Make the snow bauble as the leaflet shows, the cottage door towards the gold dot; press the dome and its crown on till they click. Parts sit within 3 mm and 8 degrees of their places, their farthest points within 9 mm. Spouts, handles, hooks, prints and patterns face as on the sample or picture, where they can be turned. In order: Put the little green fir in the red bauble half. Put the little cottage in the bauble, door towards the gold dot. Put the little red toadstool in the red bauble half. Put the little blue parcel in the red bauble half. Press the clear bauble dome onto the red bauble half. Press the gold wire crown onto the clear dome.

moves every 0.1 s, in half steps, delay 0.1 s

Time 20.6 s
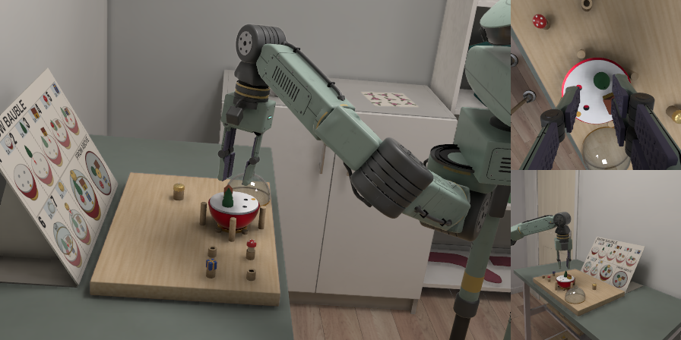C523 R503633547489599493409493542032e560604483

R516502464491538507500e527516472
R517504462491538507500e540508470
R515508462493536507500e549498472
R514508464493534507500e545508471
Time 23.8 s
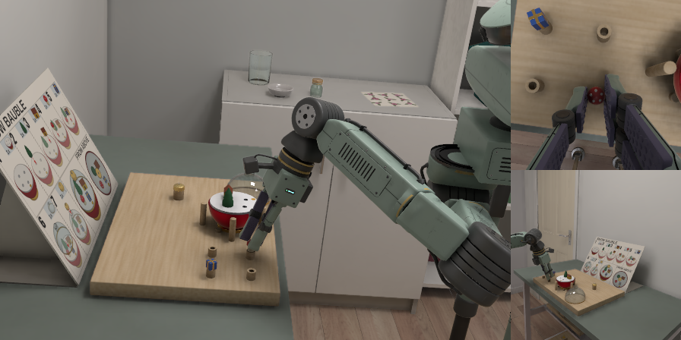C523 R513654523464593495486500599017e591625461

hold
hold
hold
hold
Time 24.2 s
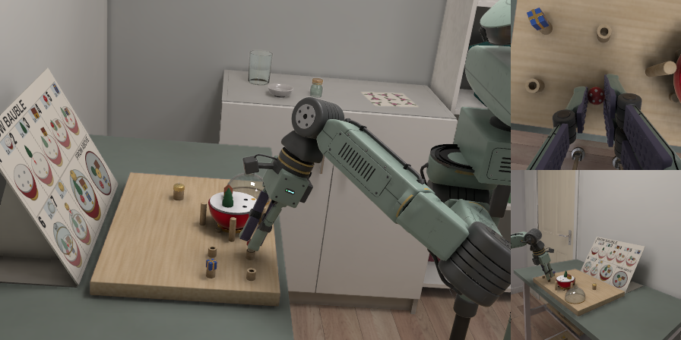C523 R513654523464593495486500599016e591625461

hold
R500488500e504486503
R500476502
R499460508500510500500
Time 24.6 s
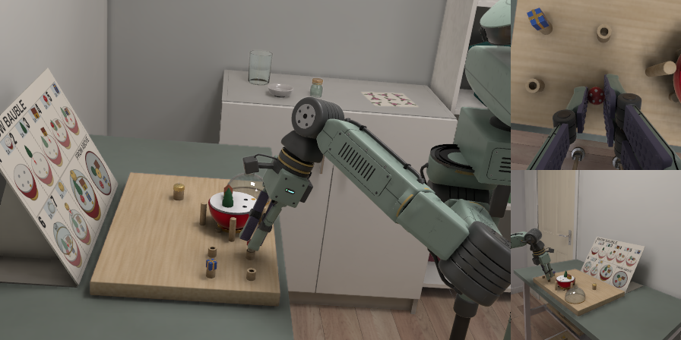C523 R513653523464593495486500599016e591624461

R497450520500522500500
R494446537500530500500
R491448553500534500500e459478517
R489456565500536500500e452478520
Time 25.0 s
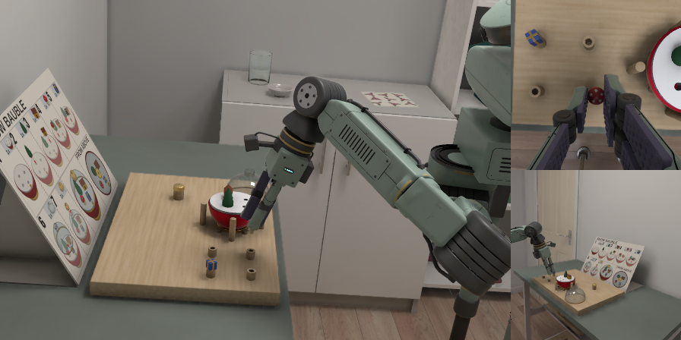C523 R512643527464593500499500600016e588621462

R489466567500536500500e450484522
R488478569500536500500e448492522
R489492567502534500500e450500522
R492514545502524500500
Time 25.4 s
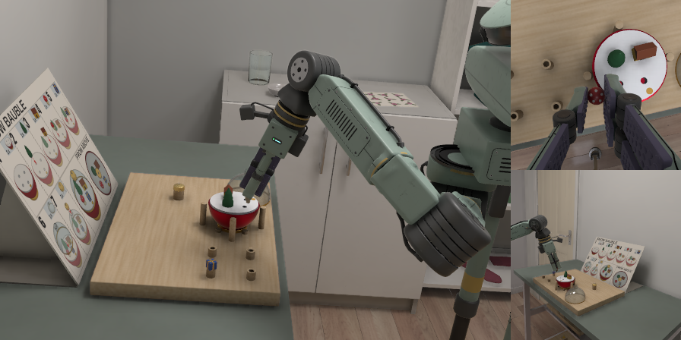C523 R510636541466593509526500597016e577617467

R497530520500512500500
R499528504
R500516500
R500508500
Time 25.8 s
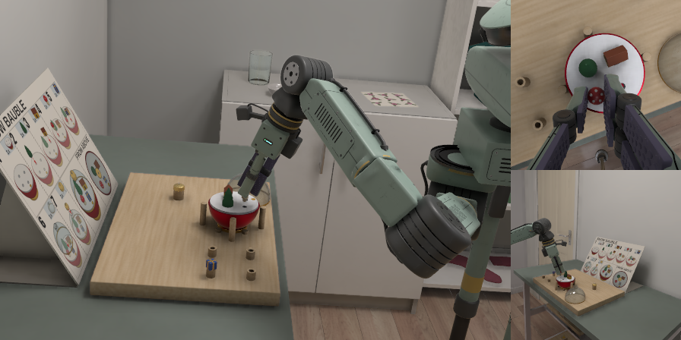C523 R509640547467593513537500593016e572620468

hold
R500500500
hold
hold
R502504500500502500500
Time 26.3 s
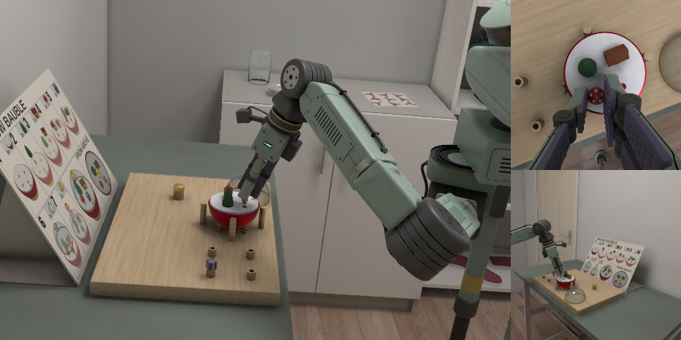C523 R509641547467593513537500593016e572620468

R502508500
R500510500
R500510500
R500512500
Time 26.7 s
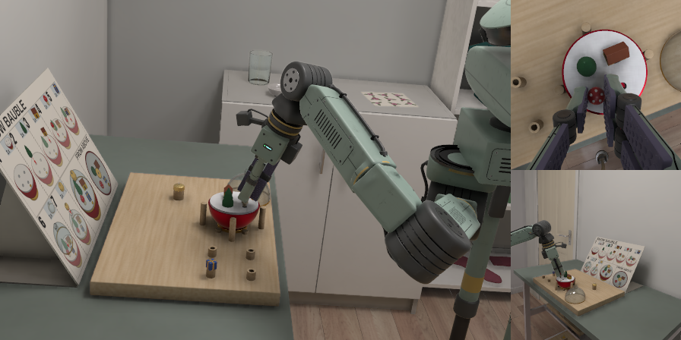C523 R509642547467593513537500593016e572621468

R500512498
R500512498
R500512500e505502497
R500512500e507500495
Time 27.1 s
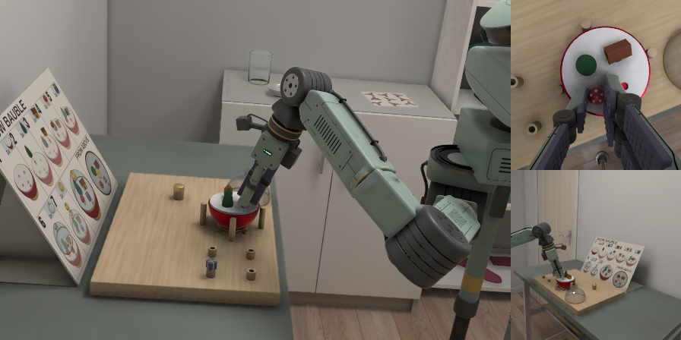C523 R509644547467593513537500593016e572623467

R500516500500500500500
R500512500
R500508502
R500504502
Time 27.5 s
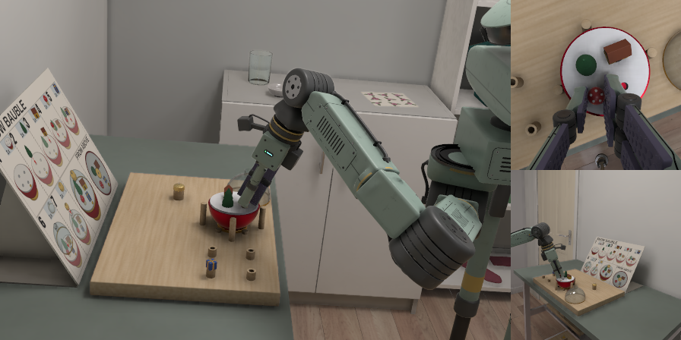C523 R509644547465593514537500593016e574623467

R500502502
hold
hold
R500502500500500500510
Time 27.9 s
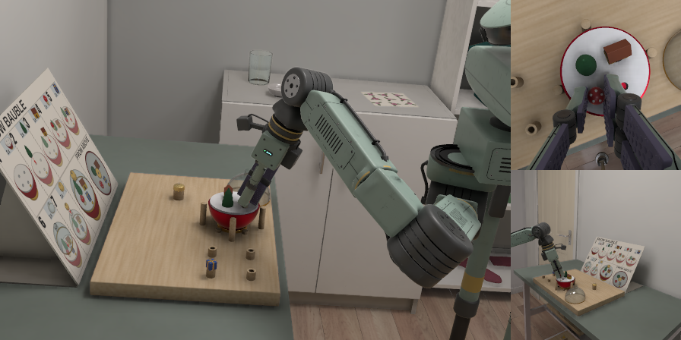C523 R509644547466593513537500593016e573622467

R500502500500500500508
R500502500
hold
R500492500
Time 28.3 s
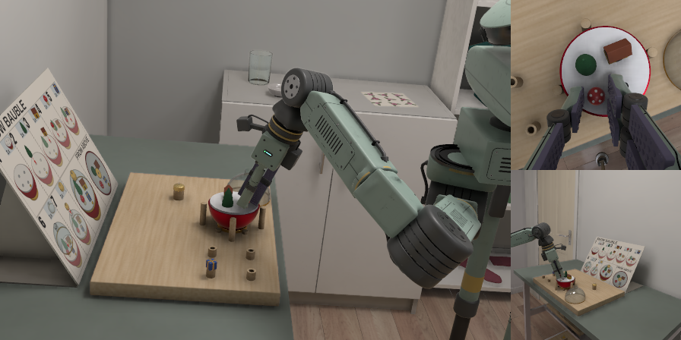C523 R509645547466593513537500593024e573623467

R500476500
R495464491500494498500
R491462472501480496500
R485470455501468496504e520468501
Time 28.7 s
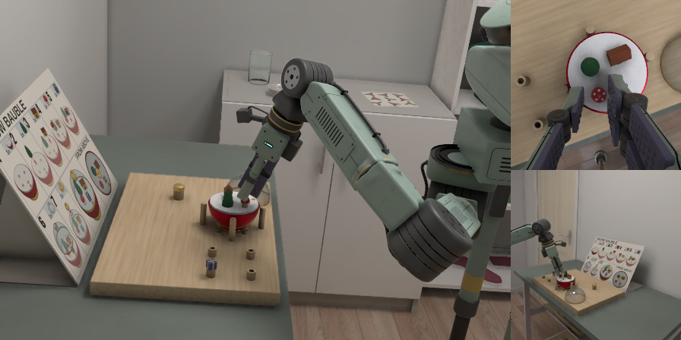C523 R509640546467593513534500594024e573620468

R482482440501464496500e529472497
R479494434499462496500
R477502433499462496500
R477506435501462496500
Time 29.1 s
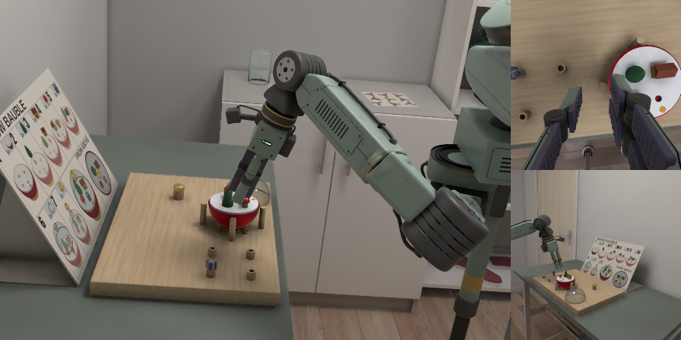C523 R505636533468595504508499600028e577615467

R479508435501462496500e519490497
R479512434499462496500e519488497
R479514435499464496500e513490498
R479520435501462496500e509496497
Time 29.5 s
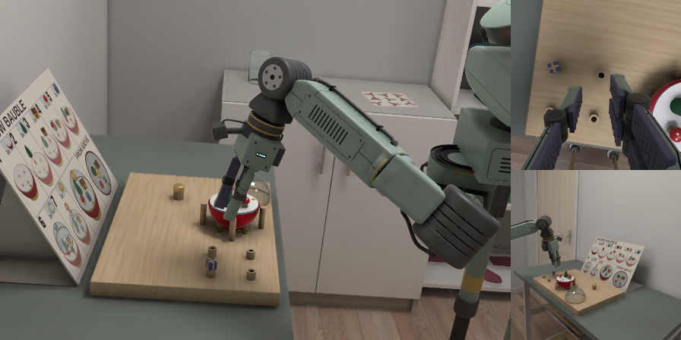C523 R500638519471596495481499598028e581614467

R478524437501462496500e506498499
R481530446498466498500
R488534465498474498500
R493530481498482500500
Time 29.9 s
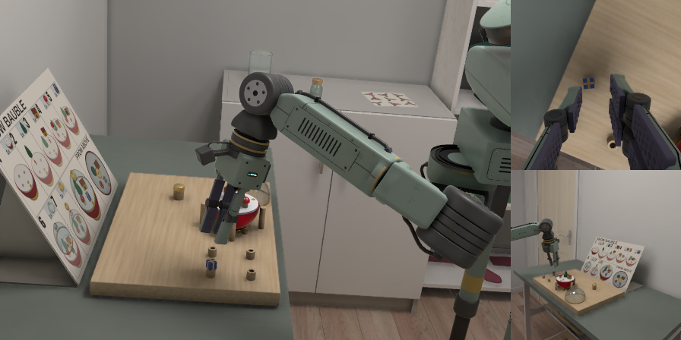C523 R496644507476596489456499590028e582613466

R497520493500492500500
R500510498
R500504500
hold
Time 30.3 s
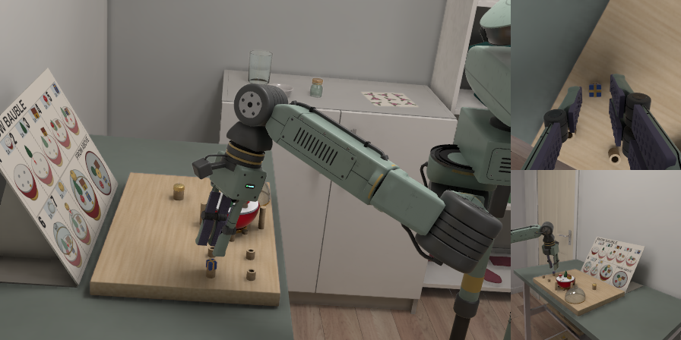C523 R495648505477596487451500587028e582615466

hold
hold
R500514500500498500500
R498528498
R498532498e503508496
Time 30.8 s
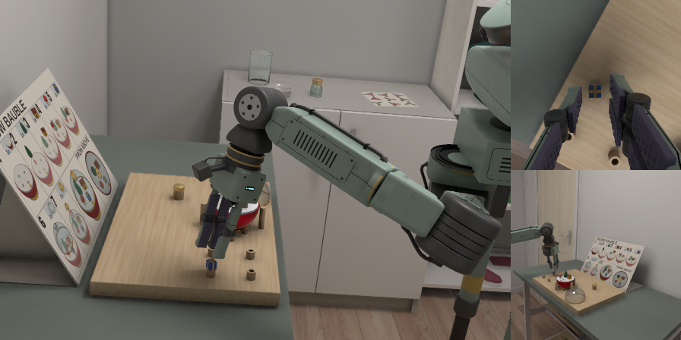C523 R495650506477596487451500587028e582616466

R498526500
R500514500
R500506500
hold
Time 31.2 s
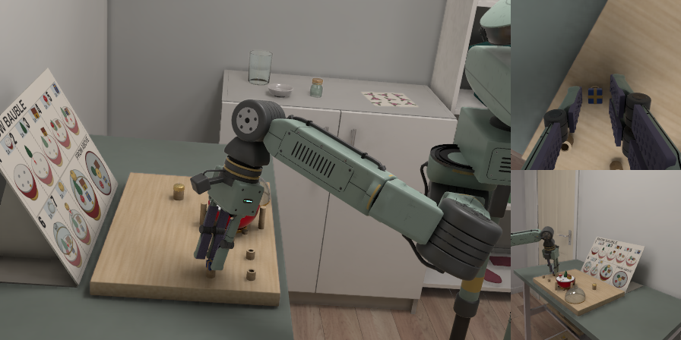C523 R495654505477596487451500587028e582617465

R500500500500500500479
hold
hold
hold
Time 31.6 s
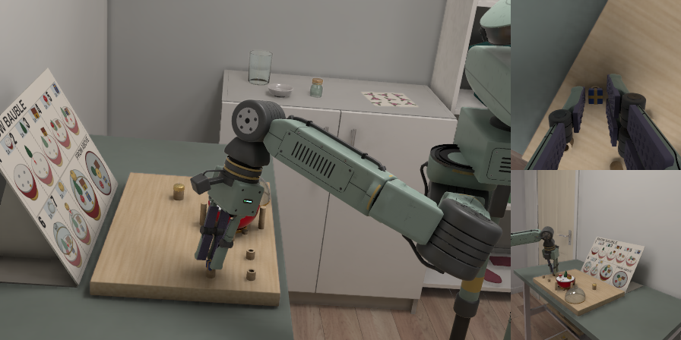C523 R495654505477596487451500587018e582618465

hold
hold
hold
hold
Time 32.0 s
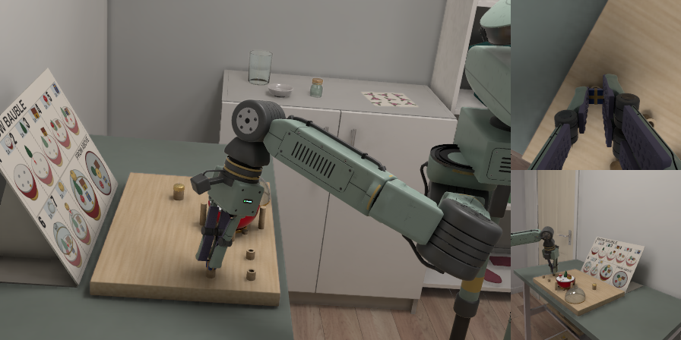C523 R495654505477596487451500587013e582618465

hold
hold
R500490500
R502478502
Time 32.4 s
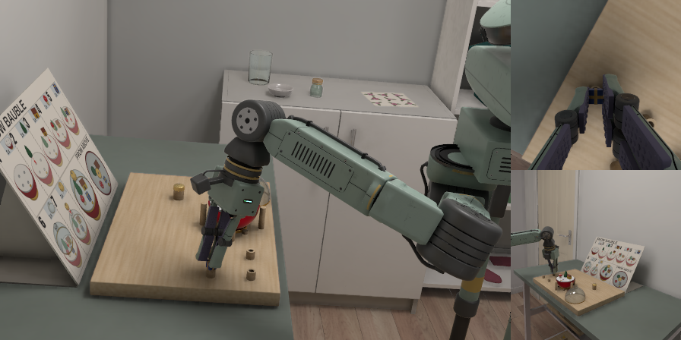C523 R495654505477596487451500587013e582618465

R504464513500504500500
R507454528500512500500
R515450553500518500500e489472514
R522452573498522500500e485468518
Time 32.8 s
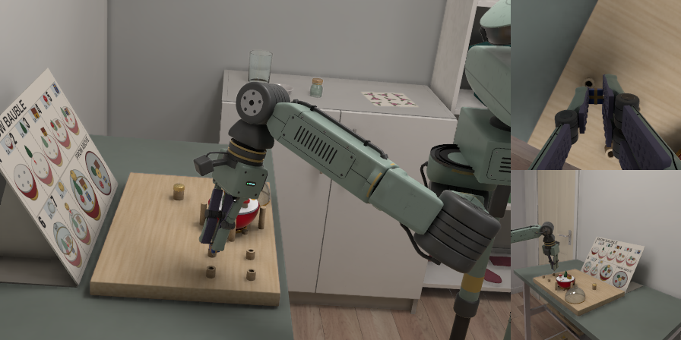C523 R496646509476596489455499590013e581615466

R524458585498526500500e479474519
R525464590500526500500e472478520
R527468594502526498500e470480521
R529472594502526498500e467480525
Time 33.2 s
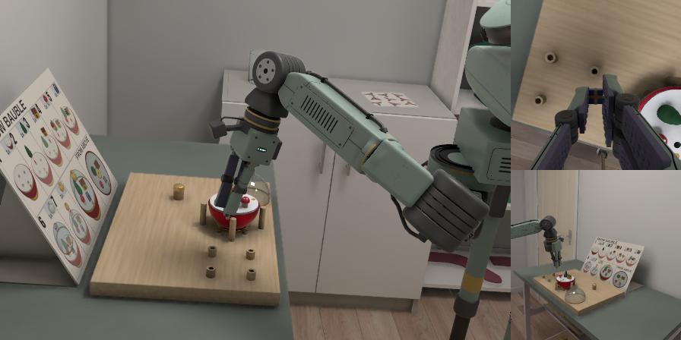C523 R501637527474596492472501596013e577609470

R528480596502526498500e465482527
R526488596500526500500e463482528
R524504587500524500500e463492524
R522522573500522500500e468500519
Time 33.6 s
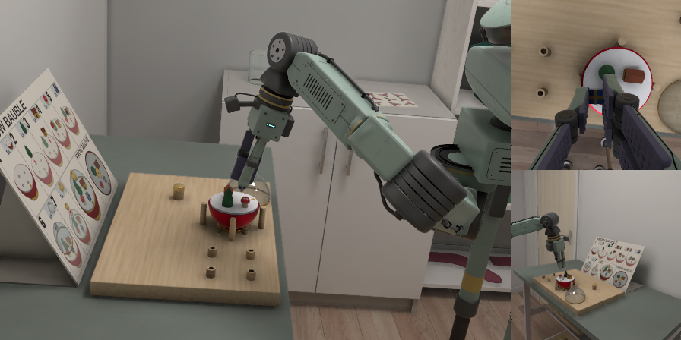C523 R507634547473596497491500600013e570605476

R513532545502516500500e479512507
R505534517502508500500e490518496
R500528502e497516493
R498516500e501508496
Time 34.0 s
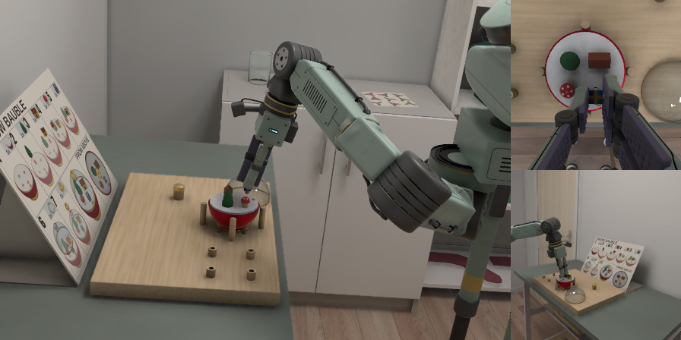C523 R510640555473596500500500600013e565606478

R500506500
hold
hold
R500502500
R500506500
